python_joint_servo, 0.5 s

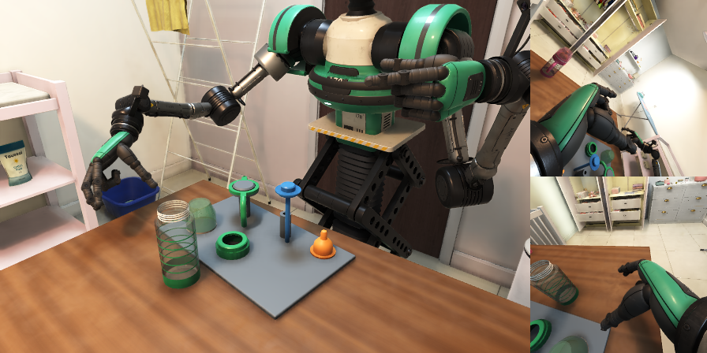R joints 49 26 -27 77 -121 58 -149, 662 -117 110, 1 66 -75, 100 -2 -1, 96, tips 15 -12 123, 23 106 124, 6 106 125, -10 40 67, -21 39 59. L joints 14 19 43 133 82 -77 65, 430 296 369, 37 -93 1, -93 -37 5, 72, tips 15 12 123, 15 -106 124, 6 -44 75, -10 -40 67, -22 -39 60. Torso joints 238. Base. Camera 920 577 461, -62 -66 -42, -73 69 -1
right.servo_j([0.862, 0.454, -0.465, 1.351, -2.112, 1.017, -2.609])
right.gripper.move(0.096)
right.move_thumb(0.015, -0.012, 0.123)
right.move_index(0.023, 0.106, 0.124)
right.move_middle(0.006, 0.106, 0.125)
right.move_ring(-0.010, 0.040, 0.067)
right.move_little(-0.021, 0.039, 0.059)
left.servo_j([0.237, 0.330, 0.752, 2.321, 1.437, -1.337, 1.142])
left.gripper.move(0.072)
left.move_thumb(0.015, 0.012, 0.123)
left.move_index(0.015, -0.106, 0.124)
left.move_middle(0.006, -0.044, 0.075)
left.move_ring(-0.010, -0.040, 0.067)
left.move_little(-0.022, -0.039, 0.060)
torso.move(0.238)
base.move(0.000, 0.000, 0.000)

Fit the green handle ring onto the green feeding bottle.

right.servo_j([0.876, 0.443, -0.479, 1.347, -2.122, 1.021, -2.626])
left.servo_j([0.236, 0.329, 0.752, 2.321, 1.437, -1.337, 1.140])
left.move_index(0.016, -0.106, 0.124)
left.move_middle(0.006, -0.043, 0.075)
left.move_little(-0.021, -0.039, 0.060)
